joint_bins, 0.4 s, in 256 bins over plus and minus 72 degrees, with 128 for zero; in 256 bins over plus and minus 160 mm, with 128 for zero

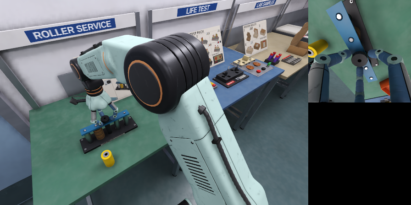R joints -12 23 82 -2 65 67, 514 113 119, -1 0 -100, 59 -81 -1, 43, tips 0 -30 146, 26 15 146, -25 15 146. Torso joints 201. Base. Camera 45 164 605, 61 -41 -68, -56 -83 0

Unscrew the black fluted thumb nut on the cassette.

128 128 129 128 127 213 78 128 128 128 128 128 128 128 128 128 128 128 128 128
